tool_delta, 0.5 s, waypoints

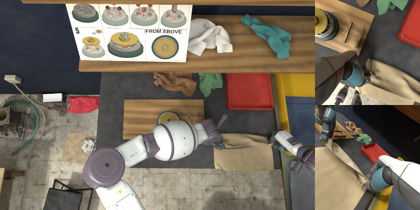R 583 1138 105, -1 100 -1, -35 1 94, 0, tips 17 49 154, 28 62 154, 6 62 155. L 324 1137 95, 70 57 -43, 44 -82 -37, 0, tips 19 -52 153, 30 -64 155, 6 -64 155. Base. Camera 1209, 0 97 26, 100 0 0

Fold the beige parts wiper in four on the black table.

R516453511500500500500t507525491i500484494m501491496 L466508523500499500500t504490497i499508497m501504498 B500500500
